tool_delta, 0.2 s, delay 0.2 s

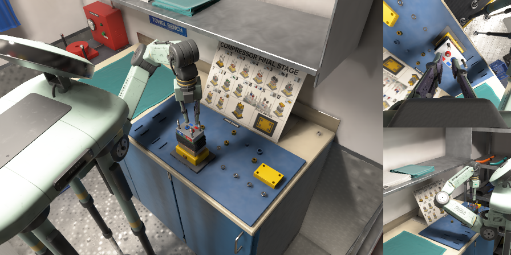R -59 682 744, 0 100 0, -100 0 -6, 21. Base. Camera 912, -6 70 71, 100 9 0

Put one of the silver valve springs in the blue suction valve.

R475458496500499526504
